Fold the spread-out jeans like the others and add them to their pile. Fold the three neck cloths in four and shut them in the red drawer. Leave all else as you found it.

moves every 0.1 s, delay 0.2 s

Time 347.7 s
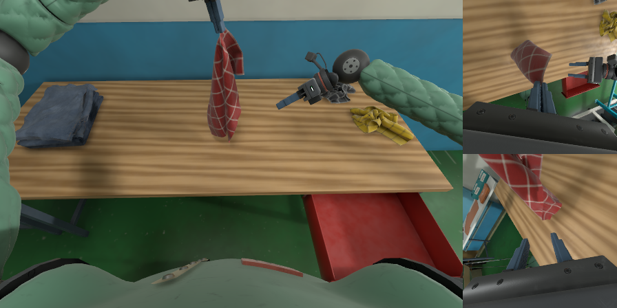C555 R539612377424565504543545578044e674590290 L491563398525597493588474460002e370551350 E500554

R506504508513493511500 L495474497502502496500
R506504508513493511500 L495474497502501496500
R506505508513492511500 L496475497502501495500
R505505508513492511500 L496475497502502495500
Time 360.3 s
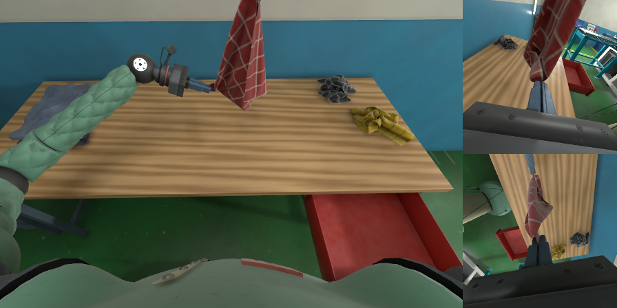C555 R518526390514599500499500600002e622510345 L481607392594534501502497400007e345618302 E500554

R502498499500500500500e496492499 L498497500500500497500
Re496493499 L495497499500500497507
Re496492498 L486497498500500495500
R500497498e495492499 L476497496500500494506
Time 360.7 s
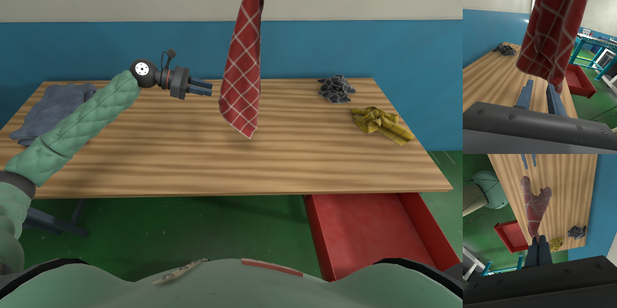C555 R518523391521598500499500600002e620499342 L482607392596528501501500400027e347622301 E500554

R499497498e495492499 L464497494500500494500
Re495492499 L457497493500500493503
R501498498e496494499 L461498494500500494500
Re496494499 L470498496500500496500
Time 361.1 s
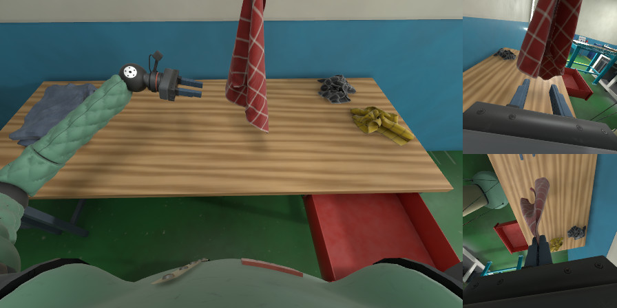C555 R517523391521598500499500600002e619494340 L471606391598520501501500400041e342624292 E500554

L485498497
hold
hold
L501499500
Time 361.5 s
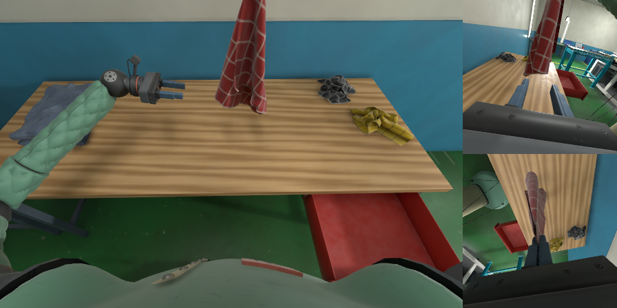C555 R518523391521598500499500600002e620490338 L458606390599514501501500400043e338624284 E500554

hold
L500498498
R501498497 L501498498
R502498497 L503498498
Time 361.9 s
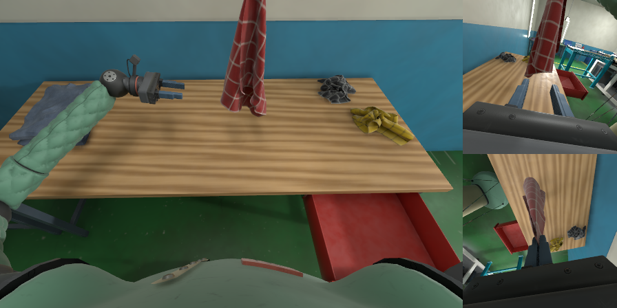C555 R518523391521598500499500600002e620490338 L458606390599514501501500400043e338624284 E500554

hold
hold
hold
hold
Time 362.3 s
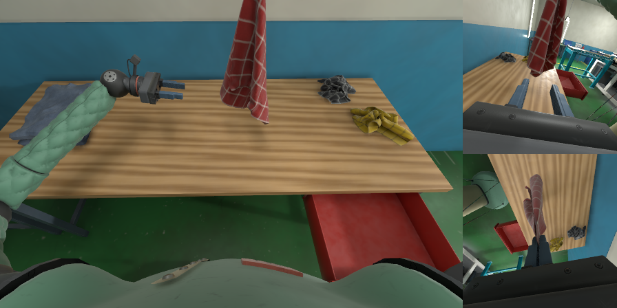C555 R518523391521598500499500600002e620490338 L458606389599514501501500400043e338624284 E500554

hold
hold
L501498499
hold
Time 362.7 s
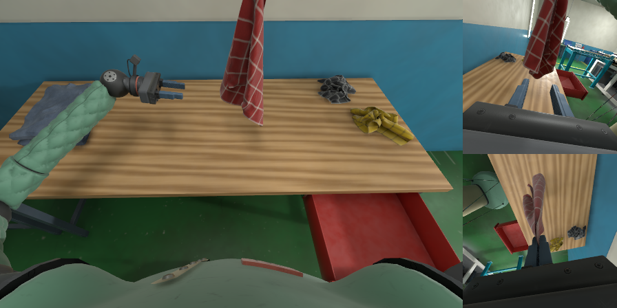C555 R518523391521598500499500600002e620490338 L458606389599514501501500400043e338624284 E500554

hold
hold
hold
hold
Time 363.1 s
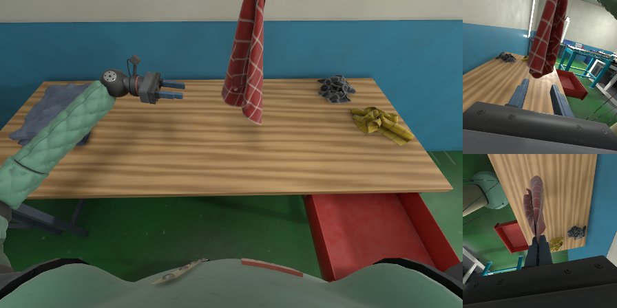C555 R518523391521598500499500600002e620490338 L458606389599514501501500400043e338624284 E500554

hold
hold
hold
hold
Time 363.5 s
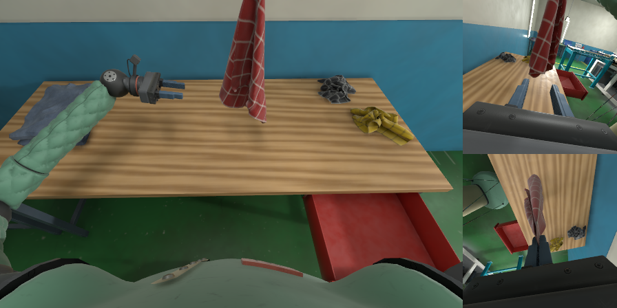C555 R518523391521598500499500600002e620490338 L458606389599514501501500400043e338624284 E500554

hold
hold
hold
hold
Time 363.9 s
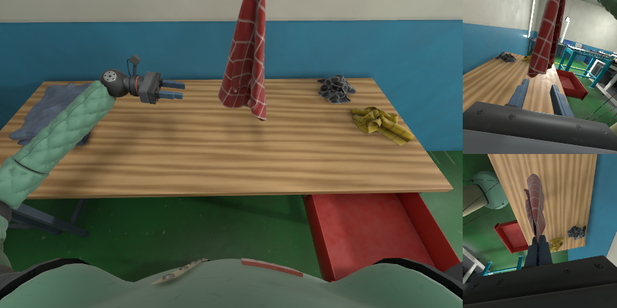C555 R518523391521598500499500600002e620490338 L458606389599514501501500400043e338624284 E500554

hold
hold
hold
hold
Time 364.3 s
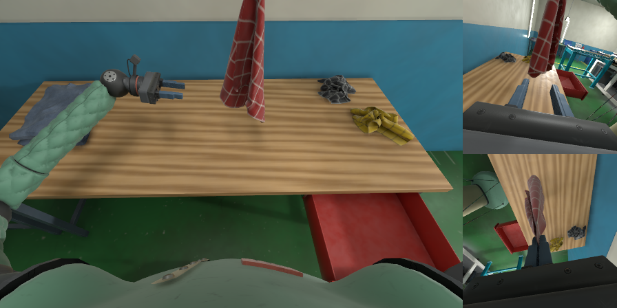C555 R518523391521598500499500600002e620490338 L458606389599514501501500400043e338624284 E500554

hold
hold
hold
hold
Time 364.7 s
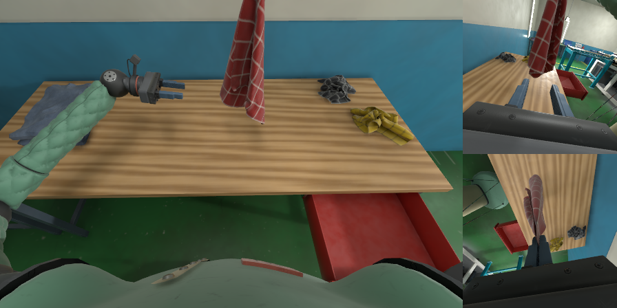C555 R518523391521598500499500600002e620490338 L458606389599514501501500400043e338624284 E500554

hold
hold
hold
hold
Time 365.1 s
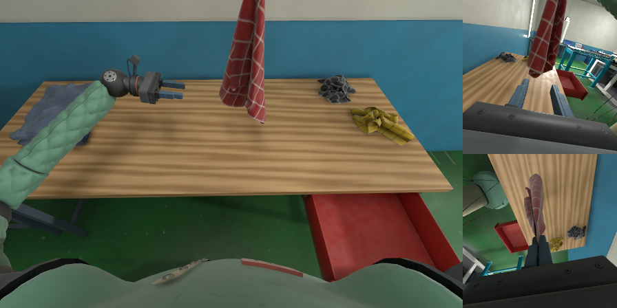C555 R518523391521598500499500600002e620490338 L458606389599514501501500400043e338624284 E500554

hold
hold
hold
hold
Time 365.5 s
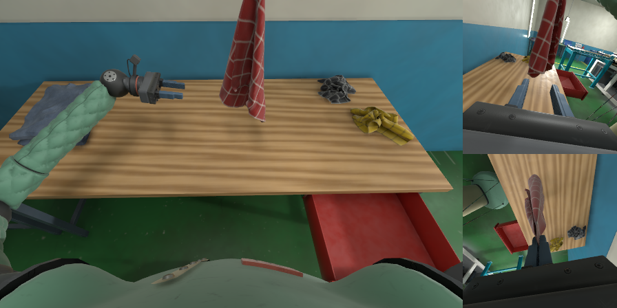C555 R518523391521598500499500600002e620490338 L458606389599514501501500400043e338624284 E500554

hold
hold
hold
hold
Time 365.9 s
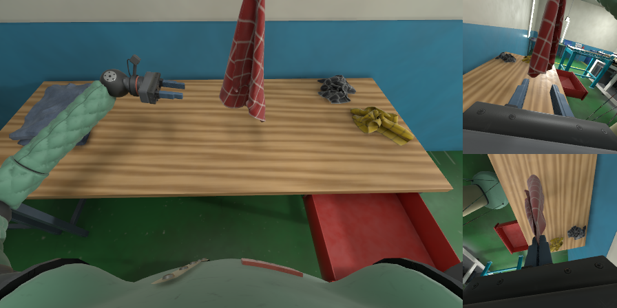C555 R518523391521598500499500600002e620490338 L458606389599514501501500400043e338624284 E500554

hold
hold
hold
hold
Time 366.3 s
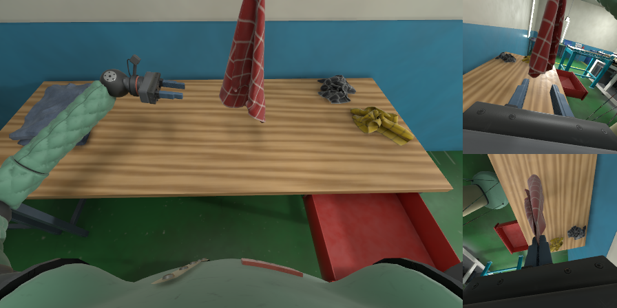C555 R518523391521598500499500600002e620490338 L458606389599514501501500400043e338624284 E500554

hold
hold
hold
L506495493501497500500
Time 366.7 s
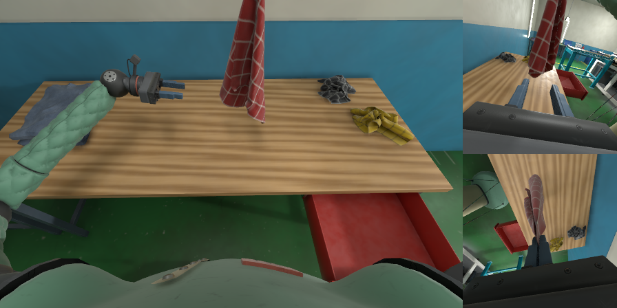C555 R518523391521598500499500600002e620490338 L458606389599514501501500400043e338624284 E500554

L513492486501494499495
L520489478500491498500
L525487475500489498495
L526487476501488499500
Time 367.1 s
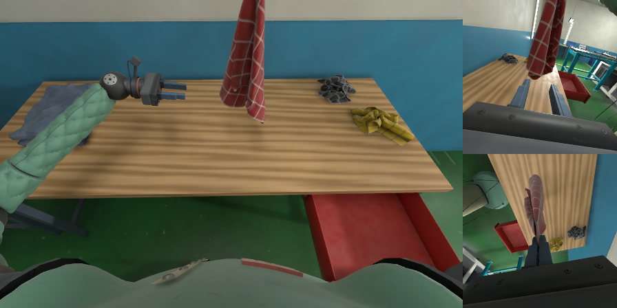C555 R518523390521598500499500600002e620490338 L462604386599513507507500400038e337624281 E500554

L525488480501488499497e492490497
L525490485500488498500e492487503
L525490490500488498500e494485510
L523492494500489499500e497485515
